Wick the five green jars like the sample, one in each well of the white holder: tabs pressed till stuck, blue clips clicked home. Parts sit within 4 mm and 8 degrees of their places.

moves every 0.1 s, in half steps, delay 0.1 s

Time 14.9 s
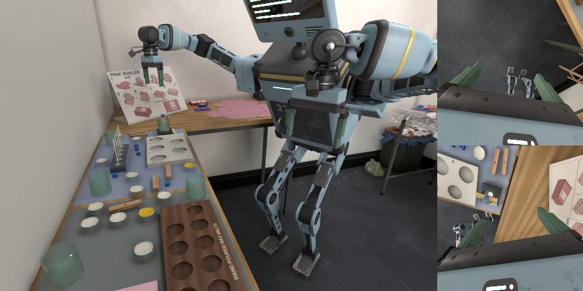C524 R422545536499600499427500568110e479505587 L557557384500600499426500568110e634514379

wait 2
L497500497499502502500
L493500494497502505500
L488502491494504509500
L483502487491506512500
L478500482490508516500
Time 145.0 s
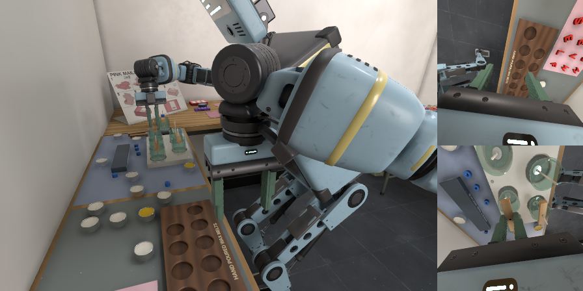C524 R436577466508596475595500530015e462536549 L510563324500600500404500471070e576535293

R500530500
R500524500
R500516500
R500510500
R500506500
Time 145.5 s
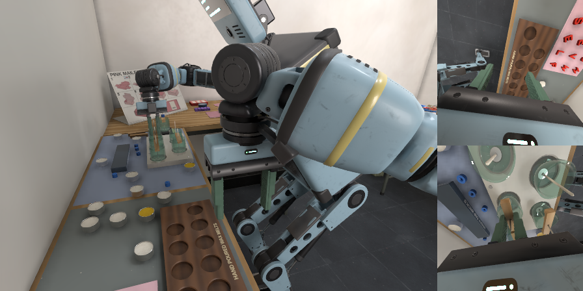C524 R436583465507596475595500530015e462538550 L510563324500600500404500471070e576536293

hold
hold
R500502500500500500510
R500502500500500500507
hold
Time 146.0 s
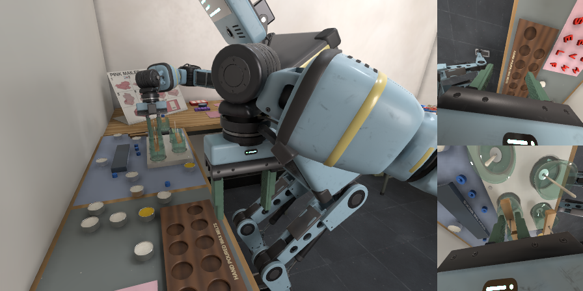C524 R436584465507597475595500530023e462538550 L510563324500600500404500471070e576536293

hold
R500494500
R500484500501500498500
R500472500
R500462500
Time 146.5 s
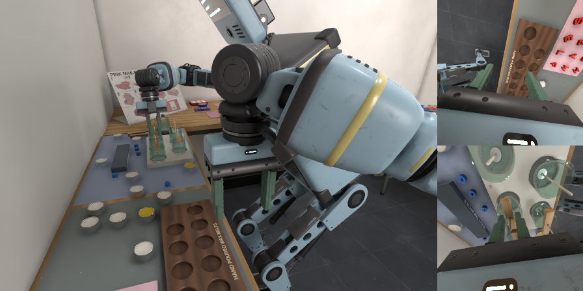C524 R436581466508596475595499530022e462537549 L510563324500600500404500471070e576536293

R500456500
R500454500
R494458507502494501500
R487466517504480501500
R480478528504468501500e499484498
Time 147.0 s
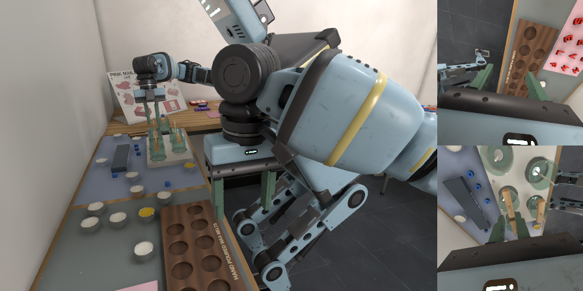C524 R435570467509597477593500536022e461534548 L510563324500600500404500471070e576536293

R476490535506464502500e502492501
R473500538505466503500e501498502
R473506540505466503500
R473508540505466503500
R473510538505466503500
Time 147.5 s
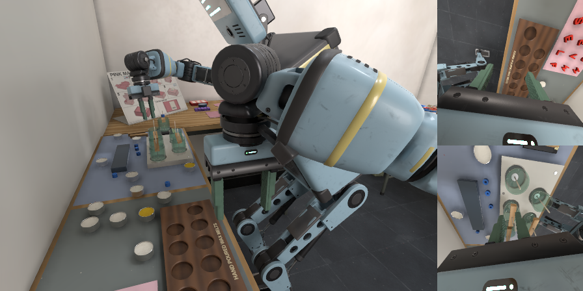C524 R428569477513598485577500564022e462533549 L510563324500600500404500471070e576535293

R471512538505466505500
R471514538503466505500
R473516538503466505500
R474516537505466505500
R474518537505466505500
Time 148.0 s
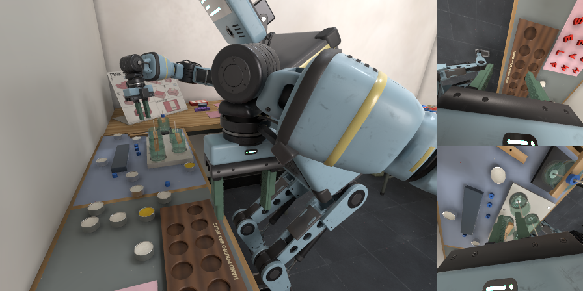C524 R421573488512599493553500585022e462535550 L510563324500600500404500471070e576535293

R472518536503466505500
R472520536503466505500
R474520535502466507500
R474522535502466507500
R474522535500466506500
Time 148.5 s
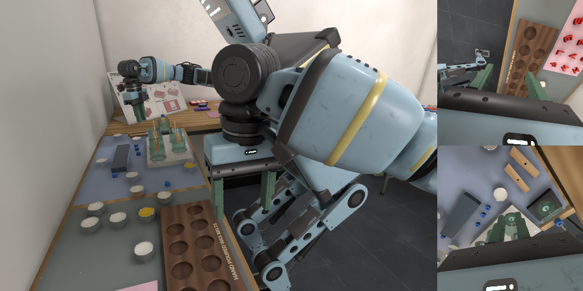C524 R413578497508600498523500597022e463537551 L510563324500600500404500471070e576535293

R473524532500466506500e505500505
R473526530500466506500
R476528529500466506500
R480532528501466504500
R482532522500466506500
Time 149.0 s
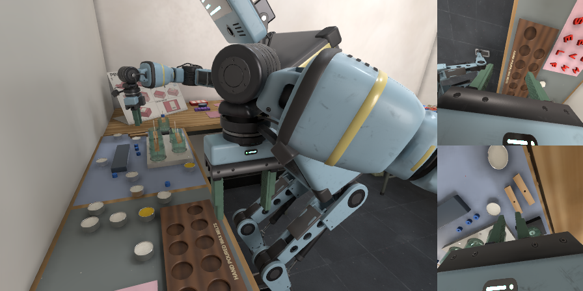C524 R406586505503600501491500600022e465538553 L510563324500600500404500471070e576535293

R488532515498466506500
R492526508498474506500
R498516501
R500510500
R500504500500500500500
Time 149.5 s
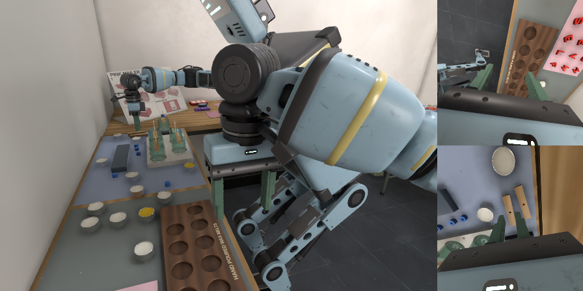C524 R405592508500600500473500596022e466540554 L510563324500600500404500471070e576535293

hold
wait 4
R500508500
R499518502
R499528502
R500532500
